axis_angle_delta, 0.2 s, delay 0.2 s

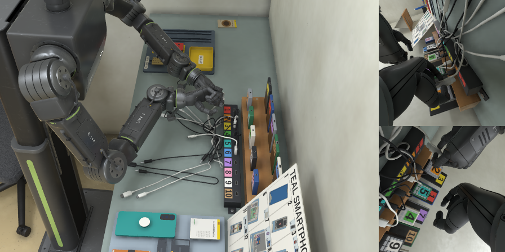R 483 55 140, 85 -51 -14, 52 83 17, 5, tips 15 27 91, 15 52 92, 5 36 62, -9 34 55, -18 33 50. L 494 175 73, 90 10 -43, -16 98 -11, 5, tips 14 -26 90, 15 -49 92, 5 -38 55, -9 -35 49, -18 -35 44. Base. Camera 492 -991 1109, -7 70 -71, 99 11 0

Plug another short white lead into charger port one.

right position: 0.0 0.0 0.0; gripper: 0.5; thumb: 0.0 0.0 0.0; index: 0.0 -0.1 0.0; middle: -0.1 0.0 0.0; ring: 0.0 0.0 0.0; little: 0.0 0.0 0.0
left position: 4.0 -0.2 -0.3; rotation: 0.69 -0.33 -0.64 9.0; gripper: 0.0; thumb: 0.1 -0.6 -0.2; index: 0.1 0.6 -0.2; middle: 0.0 0.1 0.0; ring: 0.0 0.0 0.0; little: 0.1 0.0 0.0
base: 0.0 0.0 0.0
